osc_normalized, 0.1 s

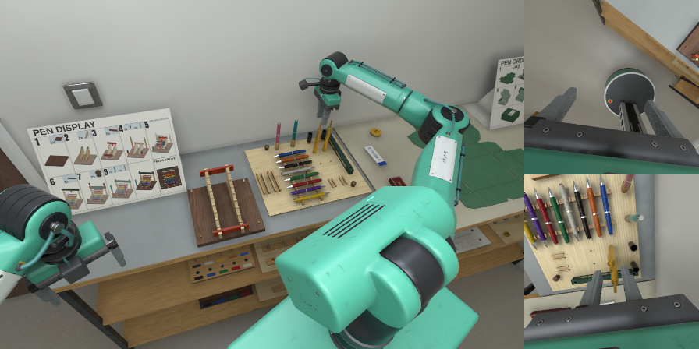R 610 -571 187, 0 0 -100, 93 -37 0, 30. L 426 282 331, 0 0 -100, 0 -100 0, 110. Camera 45 201 915, 50 -44 -75, -63 -78 4

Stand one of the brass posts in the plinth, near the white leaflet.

[-0.003, 0.005, -0.070, 0.000, 0.000, 0.000, 0.45, 0.000, 0.000, 0.000, 0.000, 0.000, 0.000, -1.00]
